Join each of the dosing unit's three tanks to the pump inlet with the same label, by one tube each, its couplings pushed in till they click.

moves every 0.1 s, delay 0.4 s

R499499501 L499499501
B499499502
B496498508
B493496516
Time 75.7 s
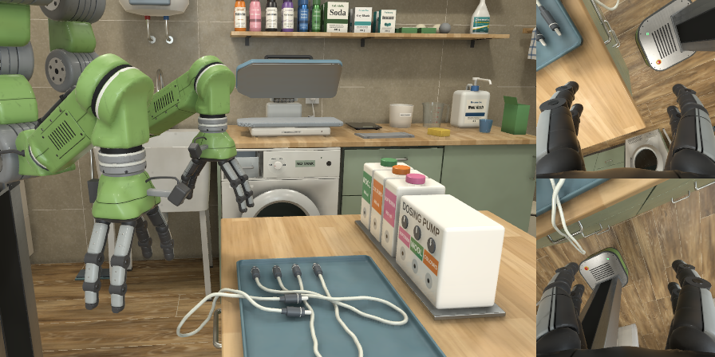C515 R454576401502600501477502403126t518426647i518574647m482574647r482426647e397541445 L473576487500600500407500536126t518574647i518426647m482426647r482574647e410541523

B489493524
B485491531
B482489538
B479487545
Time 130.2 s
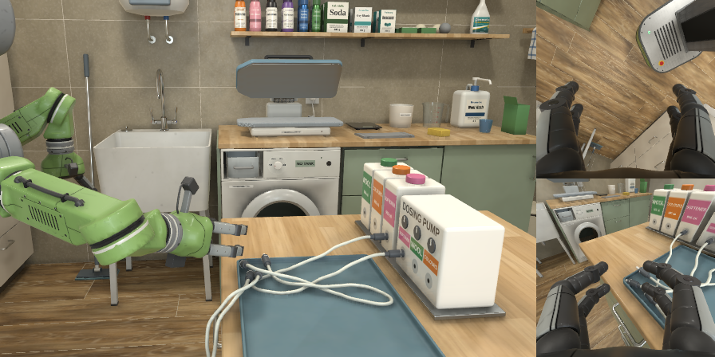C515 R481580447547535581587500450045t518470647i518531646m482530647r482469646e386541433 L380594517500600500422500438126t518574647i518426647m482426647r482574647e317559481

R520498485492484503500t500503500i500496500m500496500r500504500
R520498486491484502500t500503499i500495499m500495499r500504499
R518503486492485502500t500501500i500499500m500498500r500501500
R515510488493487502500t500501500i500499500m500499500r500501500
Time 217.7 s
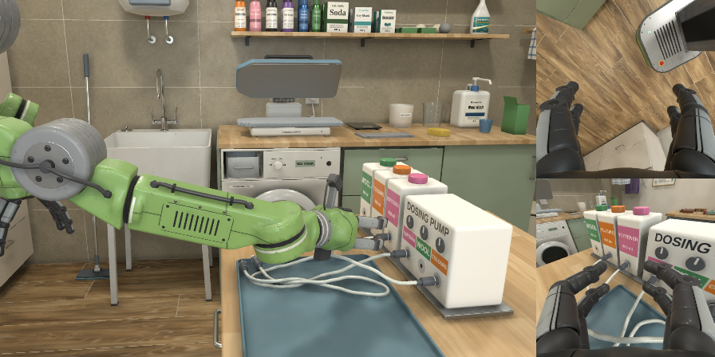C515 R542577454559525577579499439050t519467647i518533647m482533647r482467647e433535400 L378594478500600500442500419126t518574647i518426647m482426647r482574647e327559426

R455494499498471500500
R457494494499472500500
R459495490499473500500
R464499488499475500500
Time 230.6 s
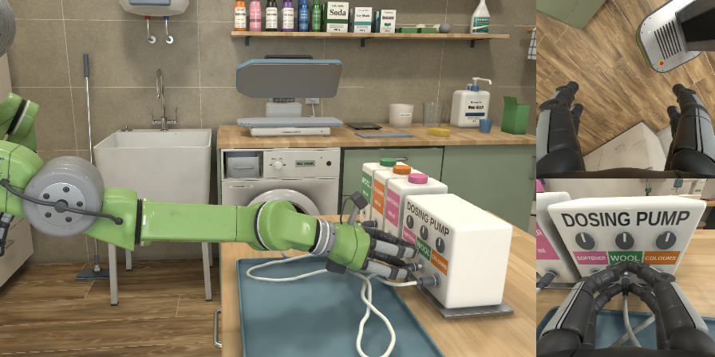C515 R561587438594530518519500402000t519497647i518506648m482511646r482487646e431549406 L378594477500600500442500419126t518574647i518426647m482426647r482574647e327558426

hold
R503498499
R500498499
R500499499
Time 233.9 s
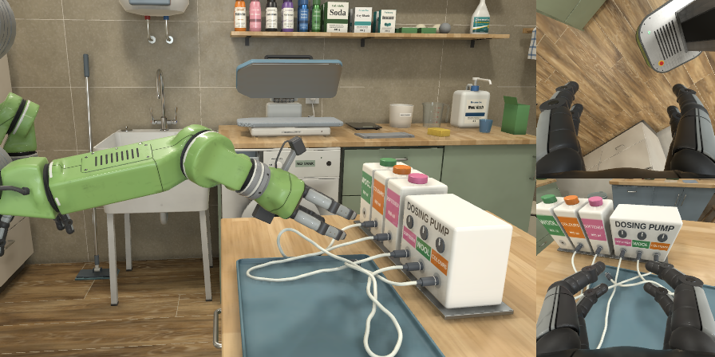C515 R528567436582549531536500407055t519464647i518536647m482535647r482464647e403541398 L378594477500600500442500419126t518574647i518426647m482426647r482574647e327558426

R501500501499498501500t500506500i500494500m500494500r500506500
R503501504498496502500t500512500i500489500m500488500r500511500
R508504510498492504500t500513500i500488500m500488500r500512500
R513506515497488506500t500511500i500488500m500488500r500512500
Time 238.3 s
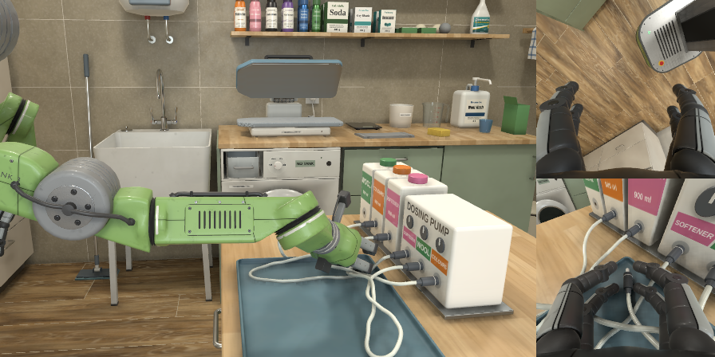C515 R543595456549554569581500442021t519481647i518518647m482518646r482482647e437549403 L378594477500600500442500419126t518574647i518426647m482426647r482574647e327559426

R499501500t500506500i500495500m500500499r500501500
Rt500506500i500495500m500500499
Rt500506500i500495500
Rt500506499i500494499m500501500
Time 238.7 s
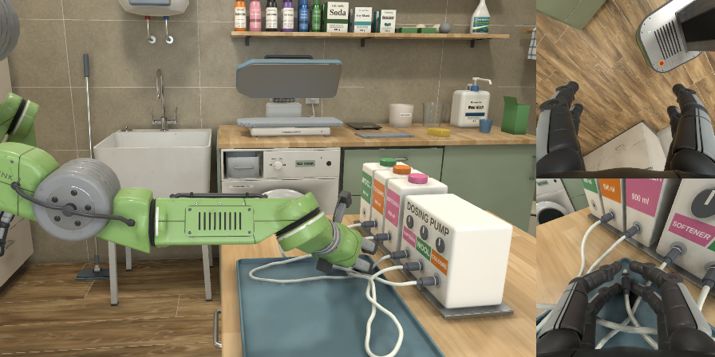C515 R543594456550553569581500441007t519489647i518512647m482515647r482486647e437549403 L378594477500600500442500419126t518574647i518426647m482426647r482574647e327559426

Rt500505499i500493499
Ri500492499
R499500500t500503498i500496498r500503499
Rt500509496i500488494m500492498r500510496
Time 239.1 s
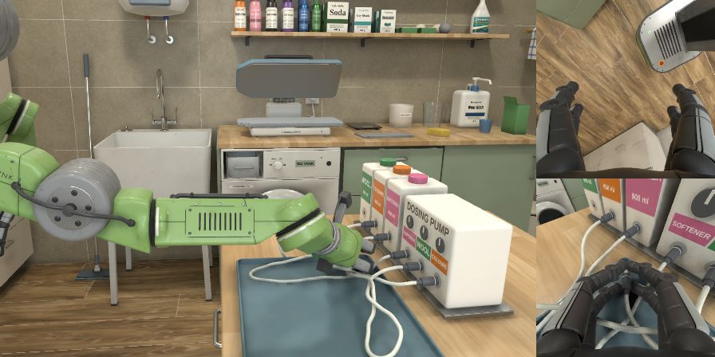C515 R543595456550553569581500441000t519495648i518509648m482515646r482486647e437549403 L378594477500600500442500419126t518574647i518426647m482426647r482574647e327559426

Rt500516492i500479488m500483493r500519491
Rt500522488i500470483m500474488r500527486
Rt500522487i500469481m500473486r500527485
Rm500474487
Rm500474487
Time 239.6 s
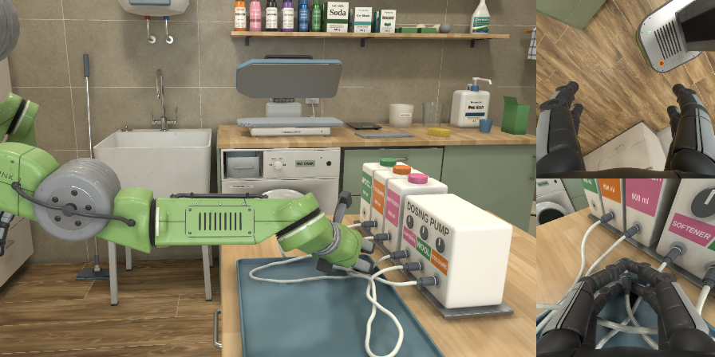C515 R543595456550553569581500441000t519496648i518508648m482515646r482488646e437549403 L378594477500600500442500419126t518574647i518426647m482426647r482574647e327559426

hold
hold
R498499500
R498494500501501500500
R498487501501502499500
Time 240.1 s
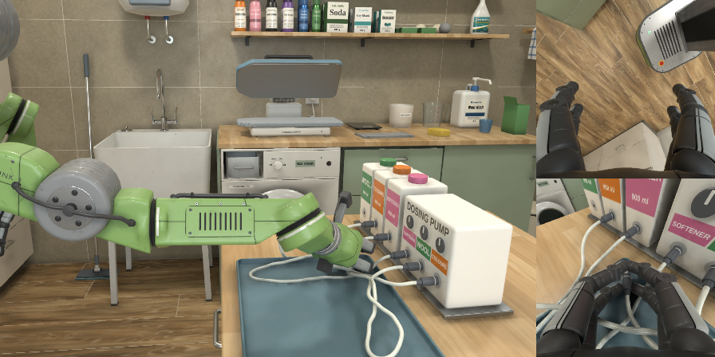C515 R543595456550553569581500441000t519498647i518507648m482514646r482489646e437549403 L378594477500600500442500419126t518574647i518426647m482426647r482574647e327559426

R498479503502503498500
R497473505503505497500
R495476512504508497500
R494481520504510497500
R493487525503512496500r500526486
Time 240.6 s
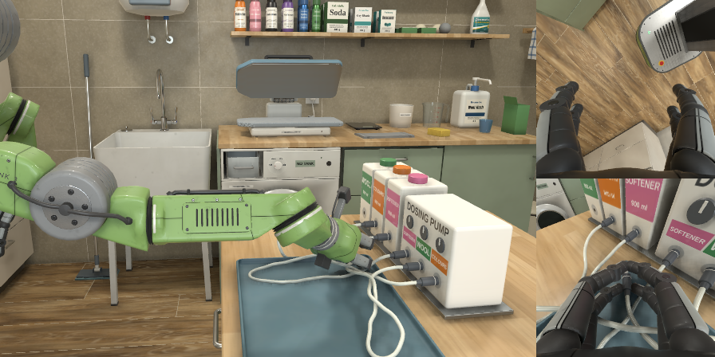C515 R543591457552552568580500440000t519498647i518507648m482514646r482489646e435549403 L378594477500600500442500419126t518574647i518426647m482426647r482574647e327559426

R493490528503513496500
R492495529503513497500
R493497529503513497500
R493499528502512497500
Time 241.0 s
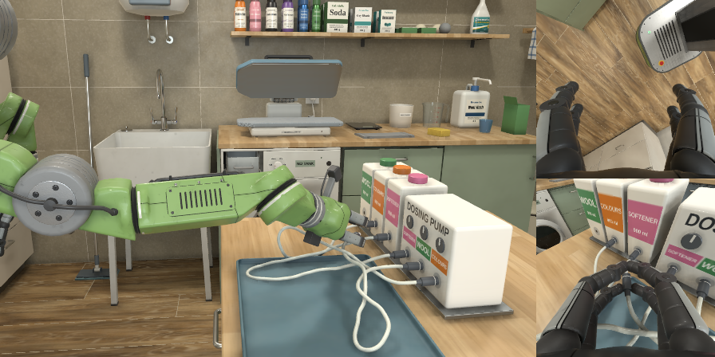C515 R542582463562546563571500430000t519498647i518507648m482514646r482490646e429548404 L378594477500600500442500419126t518574647i518426647m482426647r482574647e327559426

R493498527502511497500
R494498520502509497500
R496498512501506498500
R497499505500504499500
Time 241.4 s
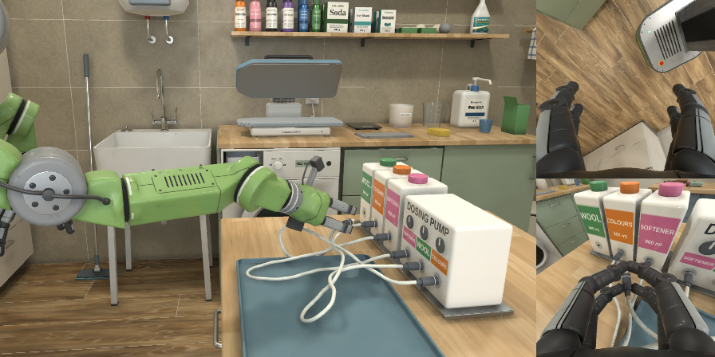C515 R539581475575541552557501418000t519498647i518507648m482514646r482490646e424546407 L378594477500600500442500419126t518574647i518426647m482426647r482574647e327559426

hold
R499499499
hold
hold
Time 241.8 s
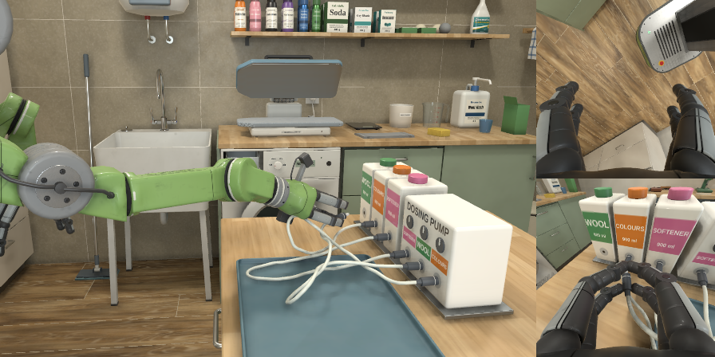C515 R537580483581538544547500412000t519498647i518507648m482514646r482490646e424545411 L378594478500600500442500419126t518574647i518426647m482426647r482574647e327559426

hold
B502501499
B508505495
B517511489
B527517483
B535522478
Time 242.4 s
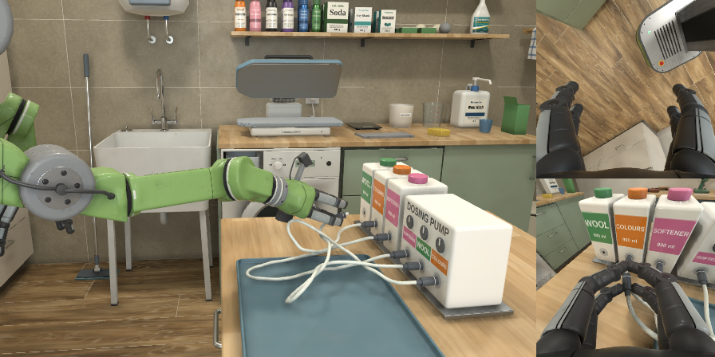C515 R537580483582538543546500411000t519498647i518507648m482514646r482490646e424545411 L378594477500600500442500419126t518574647i518426647m482426647r482574647e327559426

B542526474
B548529470
B554532467
B557533465
